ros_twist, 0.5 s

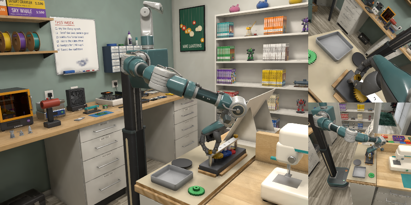R 543 -229 116, -1 1 -100, -99 -15 1, 13, tips 16 33 124, 24 61 125, 6 61 124, -10 43 56, -22 41 51. Base. Camera 990 -1193 550, -59 78 -20, 80 60 -5

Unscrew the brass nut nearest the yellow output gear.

twist: {linear: {x: 0.000, y: 0.001, z: 0.001}, angular: {x: 0.01, y: 0.01, z: 0.22}}
gripper: {position: 0.023}
thumb: {thumb_x: 0.000, thumb_y: -0.029, thumb_z: 0.005}
index: {index_x: 0.002, index_y: 0.021, index_z: 0.003}
middle: {middle_x: 0.000, middle_y: 0.020, middle_z: 0.003}
ring: {ring_x: 0.000, ring_y: -0.004, ring_z: 0.002}
little: {little_x: 0.000, little_y: 0.000, little_z: 0.000}
cmd_vel: {linear: {x: 0.000, y: 0.000}, angular: {z: 0.000}}
